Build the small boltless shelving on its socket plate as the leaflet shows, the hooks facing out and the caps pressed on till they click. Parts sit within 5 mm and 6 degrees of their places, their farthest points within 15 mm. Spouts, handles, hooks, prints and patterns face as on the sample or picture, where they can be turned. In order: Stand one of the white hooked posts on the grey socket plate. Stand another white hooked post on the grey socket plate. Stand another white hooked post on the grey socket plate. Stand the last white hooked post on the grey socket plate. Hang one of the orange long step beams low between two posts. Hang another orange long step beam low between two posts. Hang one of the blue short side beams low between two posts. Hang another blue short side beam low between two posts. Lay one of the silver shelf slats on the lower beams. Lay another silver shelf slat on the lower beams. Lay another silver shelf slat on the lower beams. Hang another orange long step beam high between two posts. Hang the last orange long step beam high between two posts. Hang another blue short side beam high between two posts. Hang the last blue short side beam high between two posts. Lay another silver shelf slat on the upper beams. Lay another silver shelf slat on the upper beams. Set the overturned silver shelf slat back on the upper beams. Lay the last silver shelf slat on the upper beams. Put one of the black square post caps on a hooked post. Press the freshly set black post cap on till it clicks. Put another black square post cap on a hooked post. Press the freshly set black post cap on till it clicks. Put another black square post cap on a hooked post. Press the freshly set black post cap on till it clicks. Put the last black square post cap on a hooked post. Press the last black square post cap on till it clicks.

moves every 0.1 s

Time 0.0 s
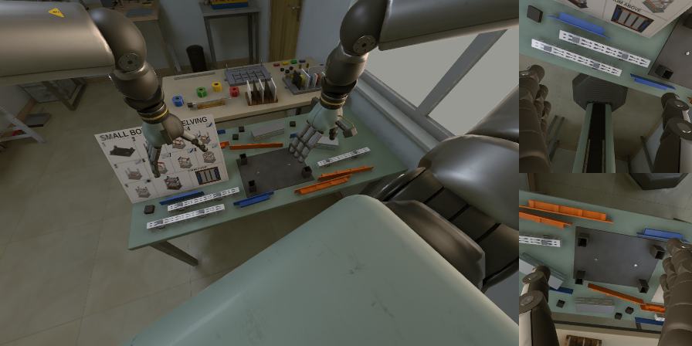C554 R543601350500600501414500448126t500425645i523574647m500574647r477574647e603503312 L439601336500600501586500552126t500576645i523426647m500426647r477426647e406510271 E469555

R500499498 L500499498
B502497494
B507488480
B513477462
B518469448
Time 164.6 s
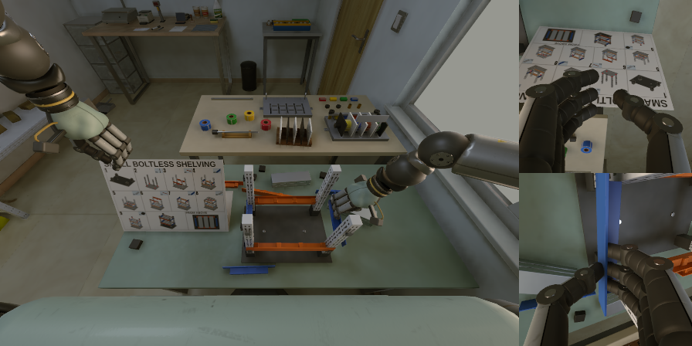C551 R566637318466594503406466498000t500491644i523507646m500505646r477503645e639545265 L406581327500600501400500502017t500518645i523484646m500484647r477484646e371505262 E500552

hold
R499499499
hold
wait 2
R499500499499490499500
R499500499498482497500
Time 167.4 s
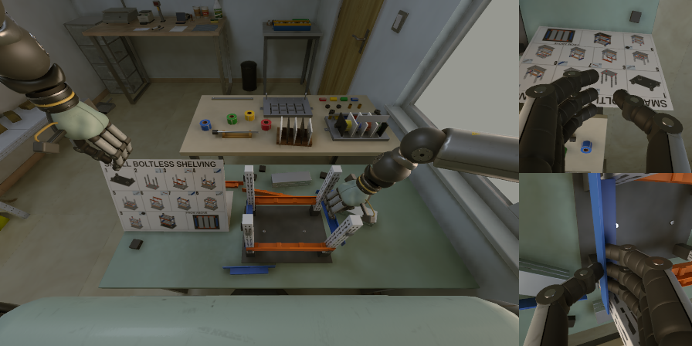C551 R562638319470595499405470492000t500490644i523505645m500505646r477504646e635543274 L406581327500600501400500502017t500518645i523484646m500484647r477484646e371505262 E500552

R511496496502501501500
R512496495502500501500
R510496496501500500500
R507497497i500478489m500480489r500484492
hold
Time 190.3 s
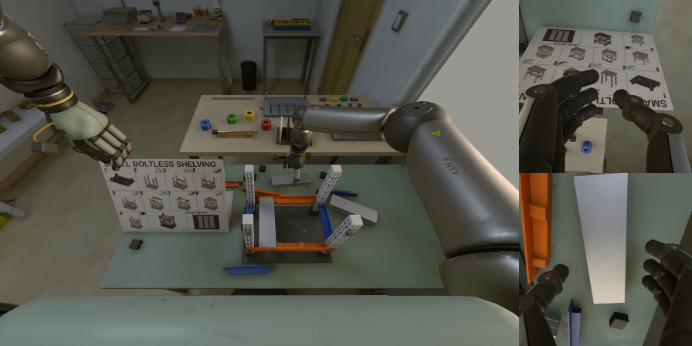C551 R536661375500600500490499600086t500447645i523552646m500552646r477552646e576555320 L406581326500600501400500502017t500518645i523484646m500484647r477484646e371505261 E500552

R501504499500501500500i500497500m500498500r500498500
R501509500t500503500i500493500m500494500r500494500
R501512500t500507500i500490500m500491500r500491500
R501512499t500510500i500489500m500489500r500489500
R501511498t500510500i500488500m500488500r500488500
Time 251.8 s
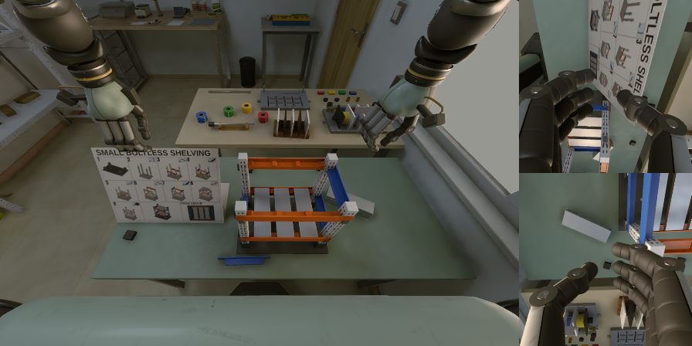C552 R573574334500600500400500497016t500482645i523516646m500516647r477516647e613495272 L425575335501600501502499600026t500523645i523479647m500479647r477478646e384495272 E500552

B454470500
R502500498 B451467500
B453468500
B460473501
B468479500
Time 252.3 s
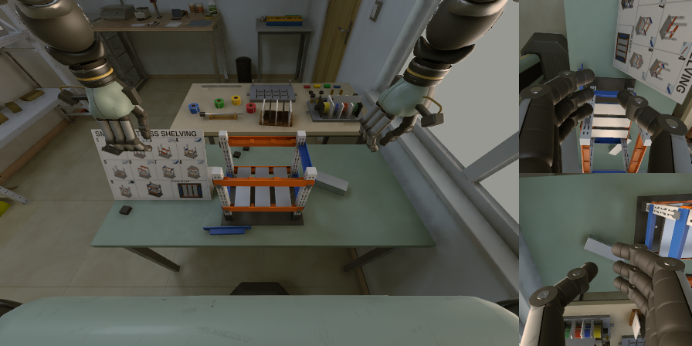C551 R573575336499600500400499497016t500482645i523516646m500516647r477516647e611496275 L424574337500600502502498600026t500523645i523479647m500479647r477478646e382495276 E500552

B479486500
hold
hold
hold
hold
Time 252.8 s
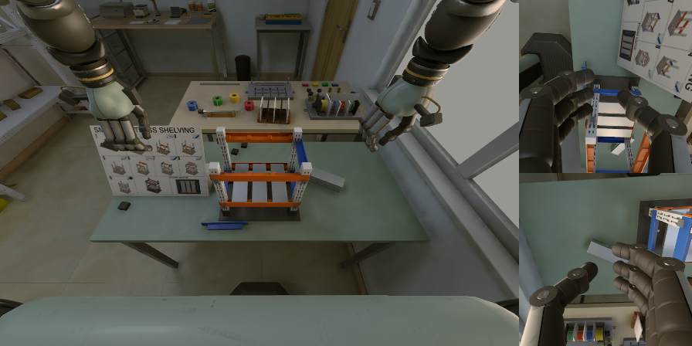C552 R573575336500600500400500497016t500482645i523516646m500516647r477516647e613495272 L424575337501600501502499600026t500523645i523479647m500479647r477478646e385495272 E500552

hold
hold
hold
hold
hold
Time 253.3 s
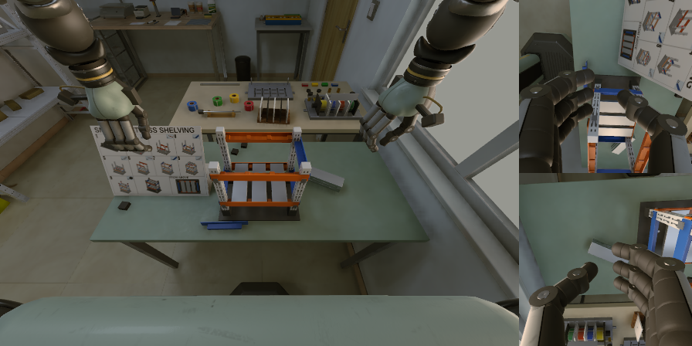C551 R573575336500600500400500497016t500482645i523516646m500516647r477516647e613495272 L424574337500600502502498600026t500523645i523479647m500479647r477478646e384495273 E500552

hold
L503505496501500500500
L508512493
L514524490502500500500
L518535487503499500500
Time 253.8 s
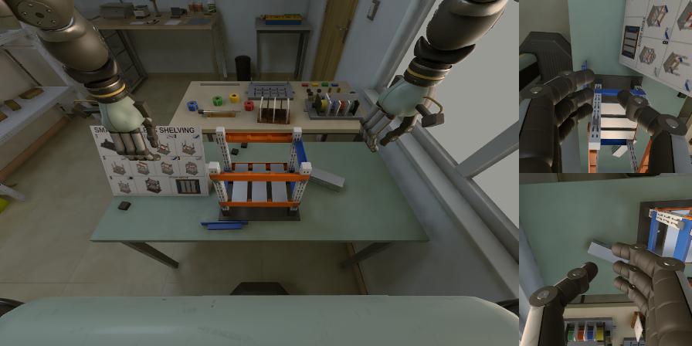C551 R573575335500600500400500497016t500482645i523516646m500516647r477516647e613495272 L428582334500600504502496600026t500523645i523479647m500479647r477478646e382498274 E500552

L522543485504499499500
L525546484505499499500
L525548483505499500500e498523523
L526550482505499500500e499531530
L526551483505499499500
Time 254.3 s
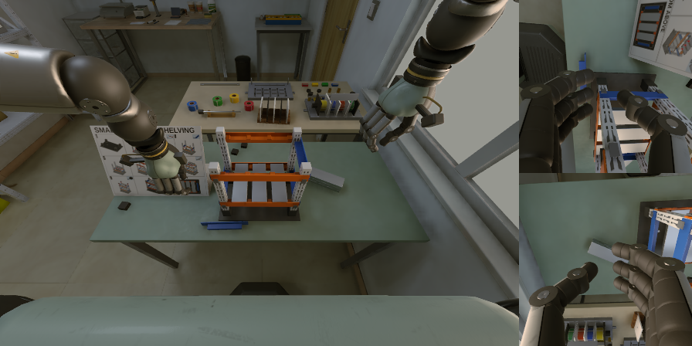C551 R573575336500600500400500497016t500482645i523516646m500516647r477516647e613495272 L442609326500599512500488599026t500523645i523479647m500479647r477478646e380510284 E500552

L525554483504499499500e512531535
L525557483504499500500e517537540
L524558483504499500500e523537540
L521553485504500499500e525535534
L518547487504500499500e520543528
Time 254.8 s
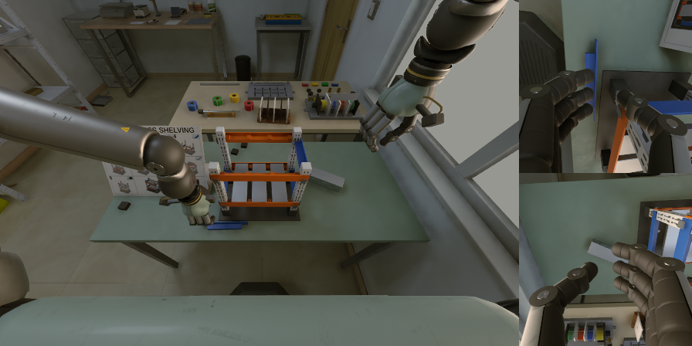C551 R573575335500600500400500497016t500482645i523516646m500516647r477516647e613495272 L455640318500598519499481598026t500523645i523479647m500479647r477478646e391528304 E500552

L513537490e515540520
L508529493502500500500
L503521497502500500500
L501515499
L500508499
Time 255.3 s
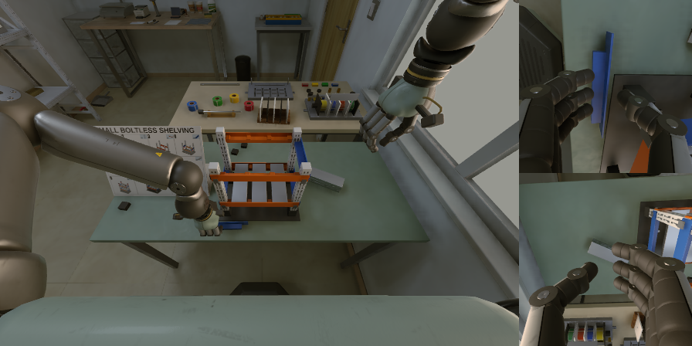C551 R573575335500600500400500497016t500482645i523516646m500516647r477516647e613495272 L458653316500598522498478598026t500523645i523479647m500479647r477478646e397543311 E500552

L499502499
L499500499
hold
hold
hold
L501503502t500497500i500503500m500504500r500503500
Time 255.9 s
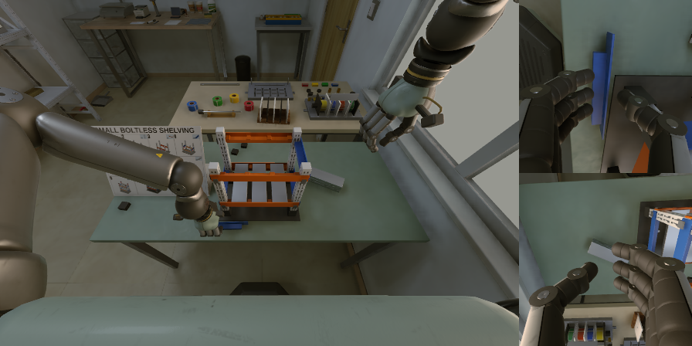C551 R573575335500600500400500497016t500482645i523516646m500516647r477516647e613495272 L458654316500598522498478598026t500523645i523479647m500479647r477478646e397544311 E500552

L503508504t500495500i500505500m500505500r500504500
L502511504m500505500r500504500
L500512503t500495500i500505500m500505500r500504500
L500511502t500495500i500505500m500505500r500504500
L500508501i500505500m500505500r500504500
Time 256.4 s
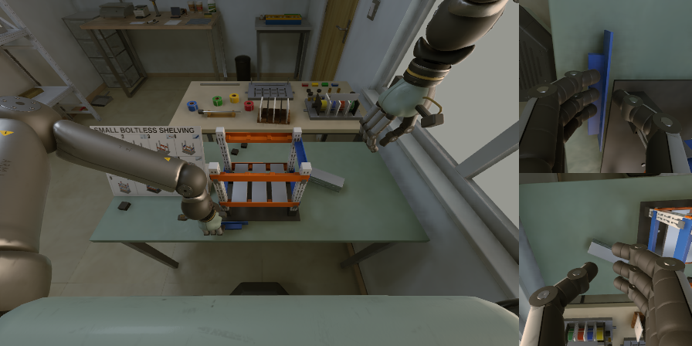C551 R573575335500600500400500497016t500482645i523516646m500516647r477516647e613495272 L459660318500598522498478598012t500516645i523486647m500486647r477484646e398548312 E500552

L500505500t500496500i500505500m500505500r500504500
L500502499t500496500i500505500m500505500r500504500
L500500499t500496500i500505500m500505500r500504500
Lt500496500i500505500m500506500r500504500
Lt500496500i500505500m500505500r500505500
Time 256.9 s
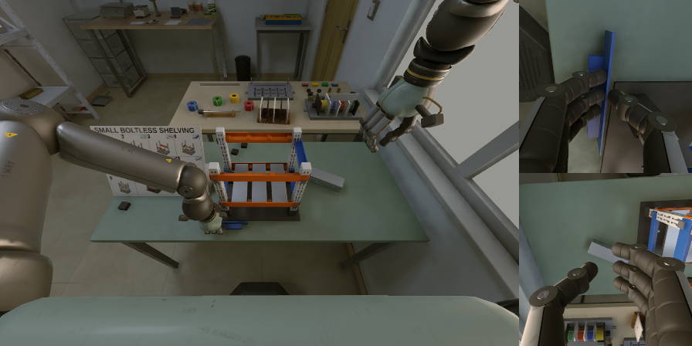C551 R573575335500600500400500497016t500482645i523516646m500516647r477516647e613495272 L459661319500598522498478598002t500512645i523492647m500492647r477490646e398549312 E500552

Lt500501500i500504500m500501500r500505500
Li500501500m500500499r500505500
Lt500498499i500502499m500503499r500500499
Lt500484493i500507496m500510496r500505497
Lt500472484i500515493m500516493r500511494
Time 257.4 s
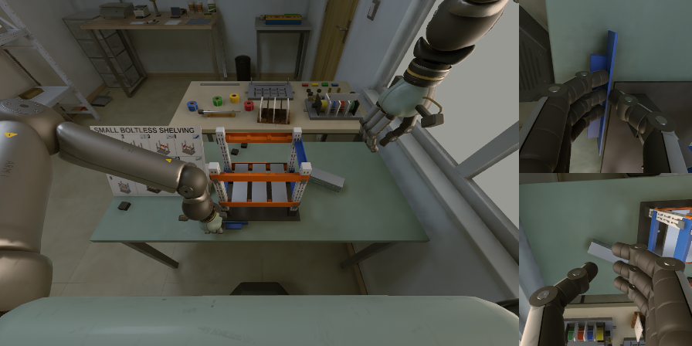C551 R573575335500600500400500497016t500482645i523516646m500516647r477516647e613495272 L459661319500598522498478598000t500511645i523495646m500494647r477493646e398549312 E500552

L500496499t500465477i500519490m500520490r500518491
L500492499m500520489
L499484500
L499476500t500469479m500521488
L500476499r500519490e498481497
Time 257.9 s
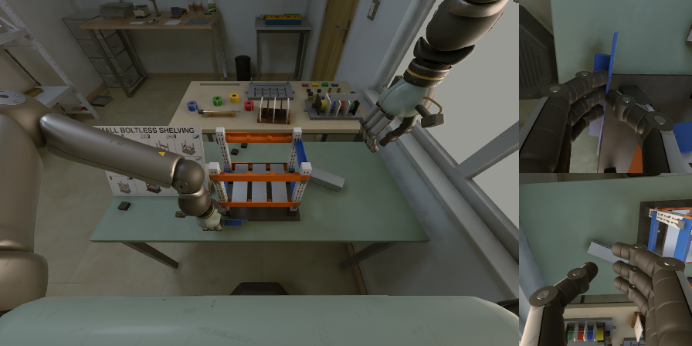C551 R573575335500600500400500497016t500482645i523516646m500516647r477516647e613495272 L459653319501598522498478598000t500508643i523495646m500494647r477493646e397545311 E500552

L500483499e499485498
L500490499
hold
hold
hold
hold
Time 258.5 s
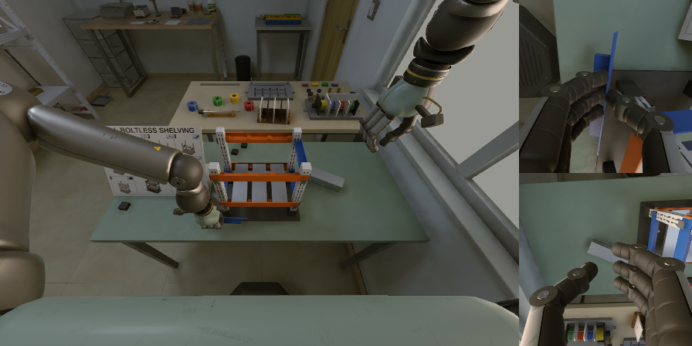C551 R573575335500600500400500497016t500482645i523516646m500516647r477516647e613495272 L459650319500598522498478598000t500508644i523495646m500494647r477493646e397541311 E500552

L499492498499499500500
L498484497499497499500
L497471496498495499500t500470480
L496458494496494499500
L495447493496492499500e489463481
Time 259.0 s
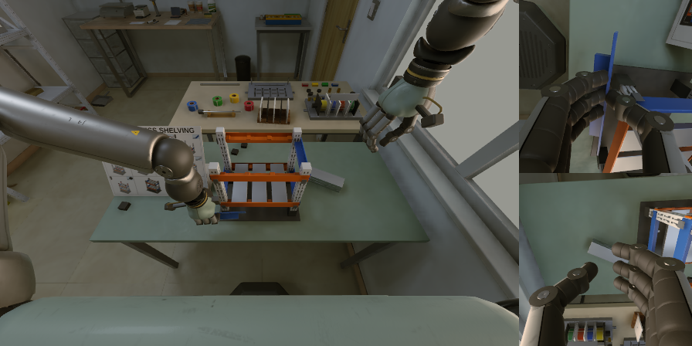C551 R573575335500600500400500497016t500482645i523516646m500516647r477516647e613495272 L457635317500598518490482598000t500508644i523495646m500495647r477493646e393533307 E500552

L495440493495490499500e487459476
L494436492494490499500e485462472
L494437492494490499500e488460468
L494436492494490499500e490458464
L494437493494490499500e493461463
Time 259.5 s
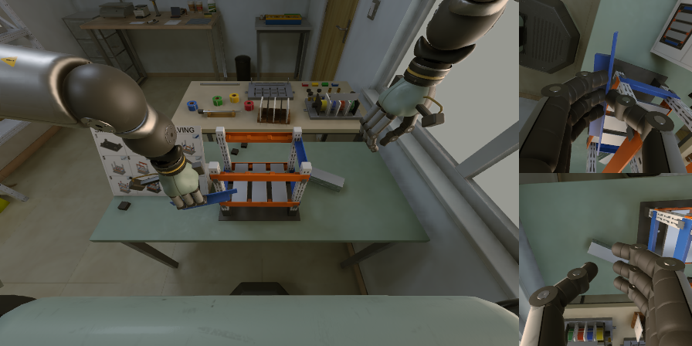C551 R573575335500600500400500497016t500482645i523516646m500516647r477516647e613495272 L454601312500600508471492595000t500508644i523495646m500495647r477493646e386510291 E500552

L495440495495488499500e496466465
L497445498495486498500e499474472
L499457505495483498500e505478480
L502471515496478498500e510483491
L505485524497474498500t500470481m500522488e512493505
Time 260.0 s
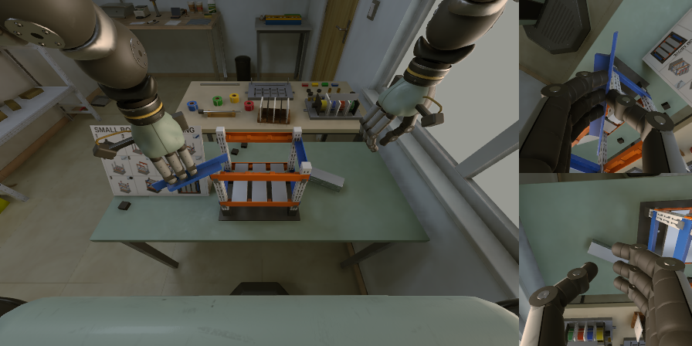C551 R573574336500600500400500497016t500482645i523516646m500516647r477516647e613495272 L454578316503600500441501581000t500508644i523495646m500495647r477493646e387496277 E500552

L507495529498471497500e511501515
L508500532498469497500e511504518
L508500532499468497500e512504518
L508500531499468497500e512505518
L508500531499469497500e512506518
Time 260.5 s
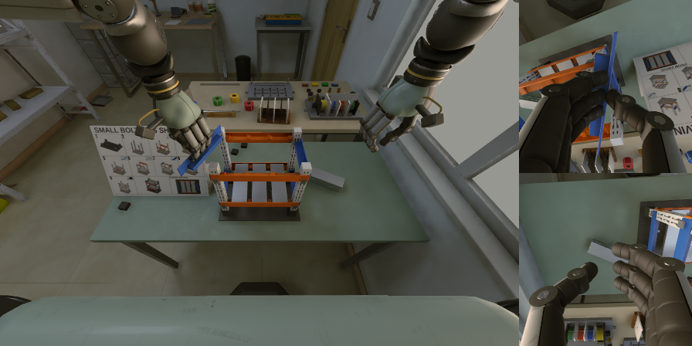C551 R573575335500600500400500497016t500482645i523516646m500516647r477516647e613495272 L458578333509600499406508534000t500508644i523495646m500495647r477493646e393497285 E500552

L507500530499470497500e512507517
L507500526499473498500e511506515
L505501520499479498500e509505512
L503503513500486499500
L501506505501493499500
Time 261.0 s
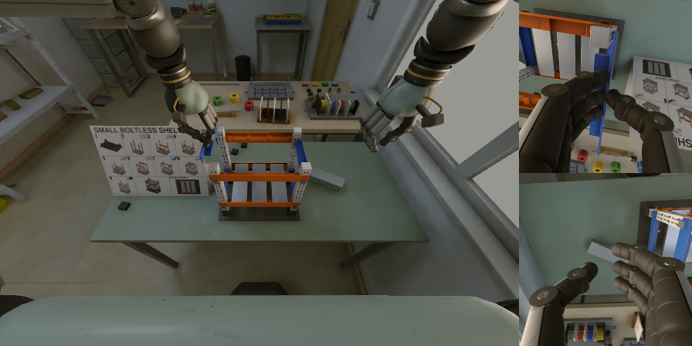C551 R573575335500600500400500497016t500482645i523516646m500516647r477516647e613495272 L461579345512599501401512495000t500508644i523495646m500495647r477493646e398500292 E500552

L500508500
L499506499
L499503499m500523487
hold
hold
hold
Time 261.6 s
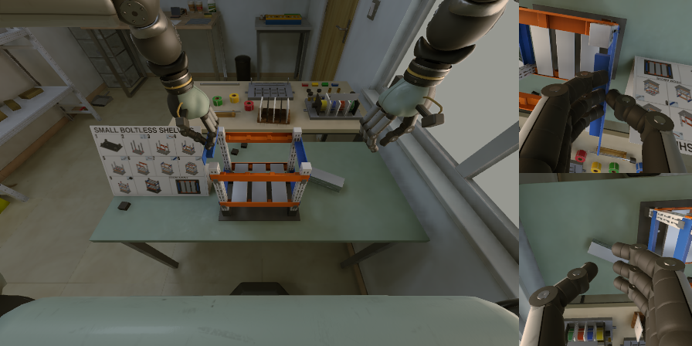C551 R573575335500600500400500497016t500482645i523516646m500516647r477516647e613495272 L462582345512599502401513494000t500508644i523495646m500495647r477493646e397502293 E500552

hold
hold
L499499498
Lt500471482
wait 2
L499502498503500500500
L499504497506499499500
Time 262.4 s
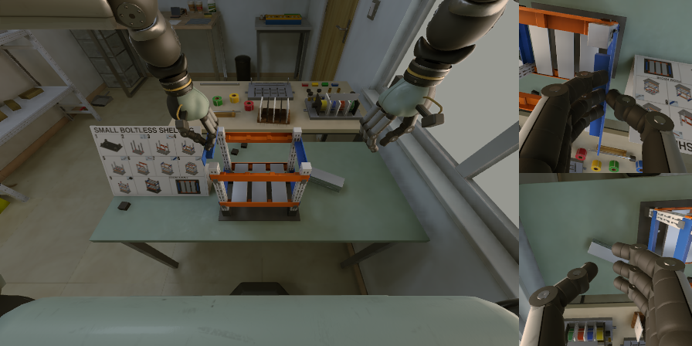C551 R573575335500600500400500497016t500482645i523516646m500516647r477516647e613495272 L461583345512599505401513495000t500508644i523495646m500495647r477493646e396502293 E500552

L499506496506499499500
L500507497505500499500
L500505497
L500502496
L501501497499500500500
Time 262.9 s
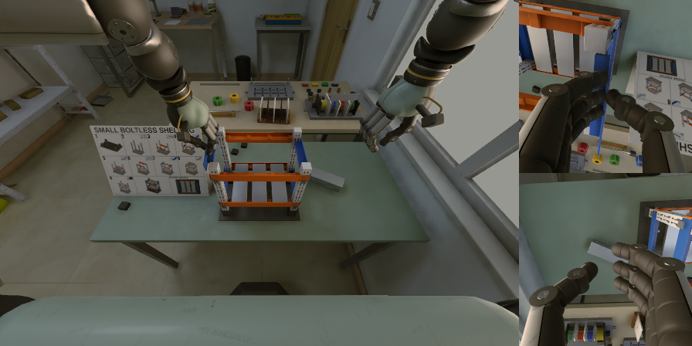C551 R573575335500600500400500497016t500482645i523516646m500516647r477516647e613495272 L461586344514599510401514495000t500508644i523495646m500495647r477493646e392504291 E500552

L501502498497500500500
L502504500495500500500
L503506501493500500500m500524486r500519489
L503508500
L502509499
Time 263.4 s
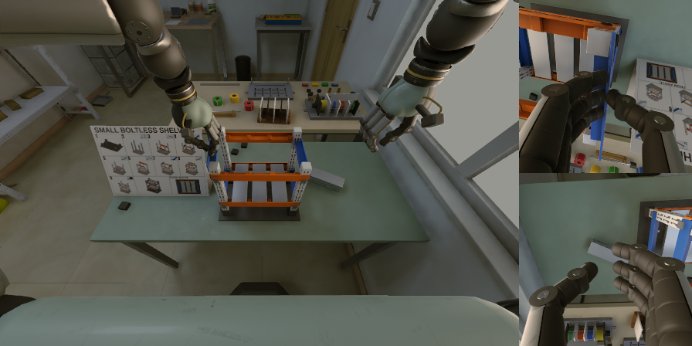C551 R573575335500600500400500497016t500482645i523516646m500516647r477516647e613495272 L462588345513599503401514494000t500509644i523495647m500495646r477495645e395505295 E500552

L502509498r500517491
hold
hold
L504509499498500500500
L505512500
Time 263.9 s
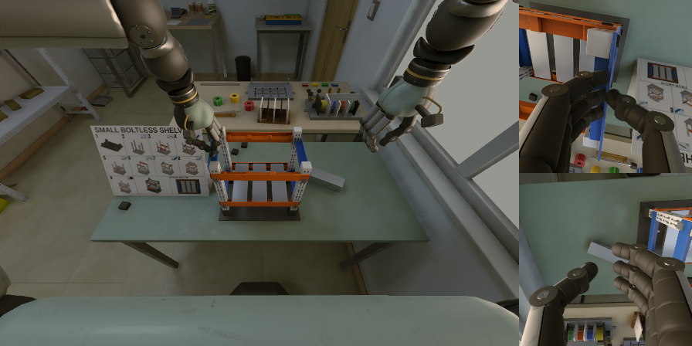C551 R573575336500600500400500497016t500482645i523516646m500516647r477516647e613496272 L463589345514599503401514494000t500509644i523495646m500495646r477494645e396506296 E500552

L505514499
L504514498
L503515498
L503516498t500468478m500519490r500516492
L502517498e501506505
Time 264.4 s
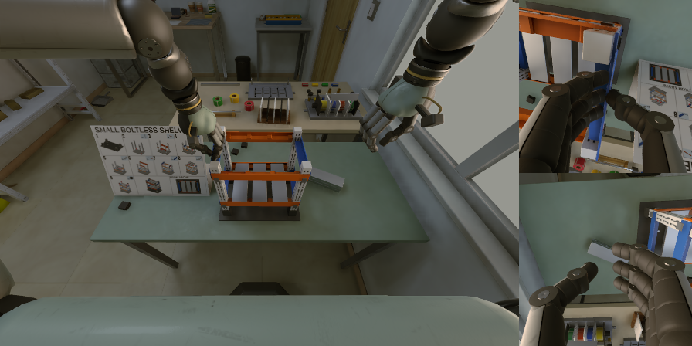C551 R573575336500600500400500497016t500482645i523516646m500516647r477516647e613496272 L464594346513599503401514494000t500509643i523496646m500495646r477494645e397508298 E500552

L501516498e500505504
L499515498
L497514498
L497513497
L497511497499500500500
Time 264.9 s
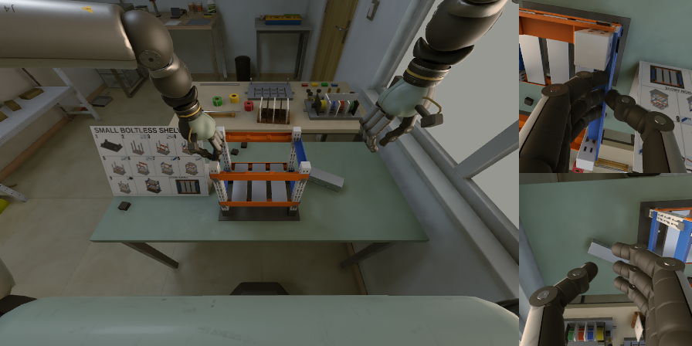C551 R573575336500600500400500497016t500482645i523516646m500516647r477516647e613496272 L462598346514599503401514494000t500508643i523495646m500494646r477493645e395510298 E500552

hold
hold
hold
L498513497
L498515497500500500500
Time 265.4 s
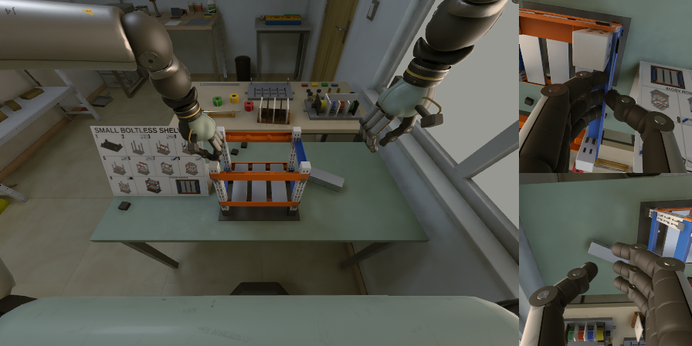C551 R573575336500600500400500497016t500482645i523516646m500516647r477516647e613496273 L462598346514599503401515494000t500507642i523495646m500494647r477492645e394510298 E500552

L498514497
L498513497t500471481
hold
hold
L497510496
L496508495500500500500
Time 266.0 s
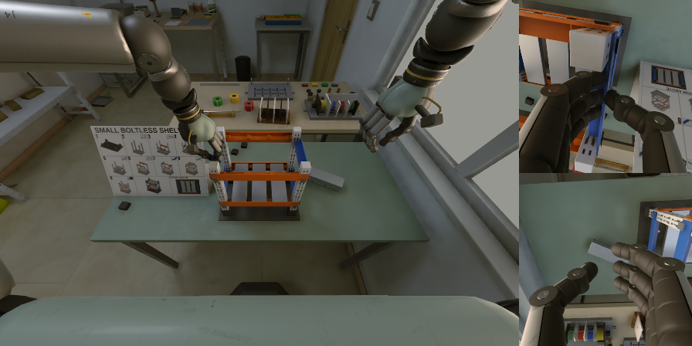C551 R573575336500600500400500497016t500482645i523516646m500516647r477516647e613496273 L462599346515599504401515494000t500507642i523494646m500493647r477492646e394511298 E500552

L496506495
L496505495
L497505495
L497504495
hold
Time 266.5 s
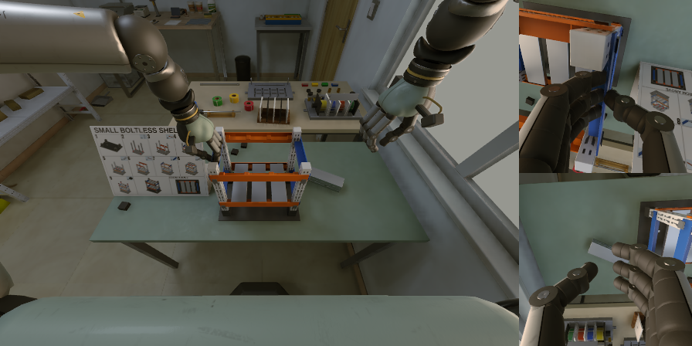C551 R573575335500600500400500497016t500482645i523516646m500516647r477516647e613495272 L462599344516599504401516495000t500507642i523494647m500493647r477492646e392511297 E500552

hold
R499504501500498500500t500499500i500502501m500501500r500502500 L499502497t500477487i500515493m500516493r500514494
R498512505500495500500t500495500i500505501m500505500r500505500 L500500498t500492496i500505498m500506498r500505498
R498524511500490500500t500492500i500508501m500508500r500509500 L500499498500500500500t500501500i500499500m500499500r500499500
R498534517500485500500t500489500i500511500m500511500r500511500 L499500498
